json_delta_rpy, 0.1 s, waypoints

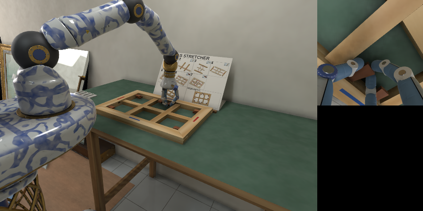R 619 -122 27, 0 1 -100, -36 93 1, 17, tips 0 -20 148, 9 5 148, -15 10 148. Base. Camera -218 -581 404, 79 49 -38, 54 -84 3

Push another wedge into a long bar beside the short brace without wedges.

{"arm": {"position": {"x": 4.4, "y": 0.5, "z": 0.0}, "rotation": {"roll": 0.0, "pitch": -0.1, "yaw": 0.0}, "grip": 0.10, "thumb": {"thumb_x": 0.0, "thumb_y": 2.6, "thumb_z": -1.1}, "index": {"index_x": -0.4, "index_y": -0.1, "index_z": 0.1}, "middle": {"middle_x": 1.8, "middle_y": -2.7, "middle_z": -1.0}}, "base": {"forward": 0.0, "left": 0.1, "turn_left": 0.1}}
